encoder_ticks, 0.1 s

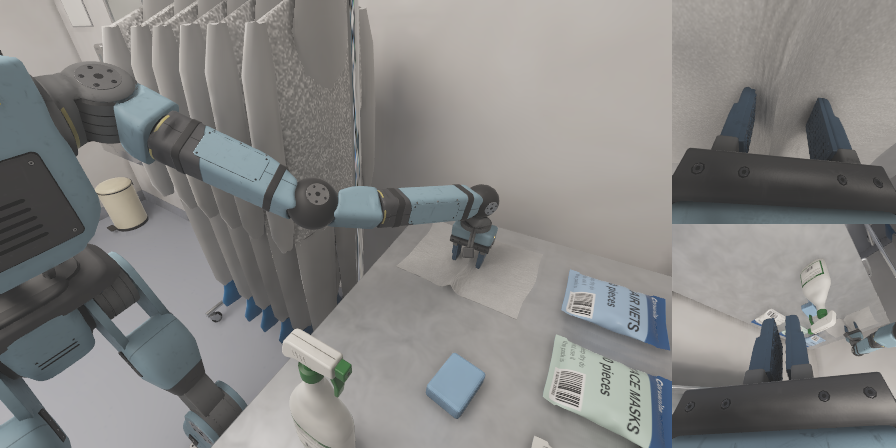R joints 88 35 -68 117 -90 91 -156, 501 -89 1280, 18 29 -94, -85 53 0, 8. L joints 59 20 74 35 -51 -80 35, 630 752 863, 0 0 -100, -100 2 0, 50. Torso joints 396. Camera 757 47 1447, -51 64 -58, 81 59 -6
3047,2442,1277,3376,1020,3089,271,8,2715,2275,2885,2441,1465,1136,2449,50,396

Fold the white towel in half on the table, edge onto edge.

3048,2438,1276,3373,1020,3089,271,9,2714,2286,2886,2420,1466,1145,2457,40,396
